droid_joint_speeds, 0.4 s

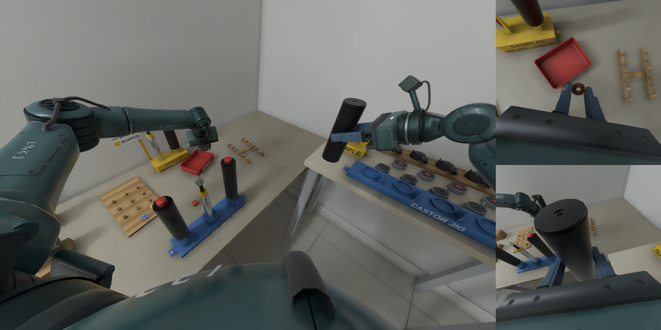R joints 53 45 -35 106 83 -62 -14, 542 -122 357, 46 73 -51, 84 -54 0, 49. L joints 90 43 -110 74 -112 61 -103, 624 356 155, 38 26 -89, 57 -82 1, 24. Torso joints 378. Base. Head 15 43. Camera 109 21 600, 70 19 -69, 26 -97 0

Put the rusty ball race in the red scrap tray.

[0.00, 0.00, 0.00, 0.00, 0.00, 0.00, 0.00, 0.65, -0.37, -0.13, -0.05, -0.70, -0.21, -0.64, -0.27, 1.00, 0.000, 0.000, 0.000, 0.000, 0.00, 0.00]
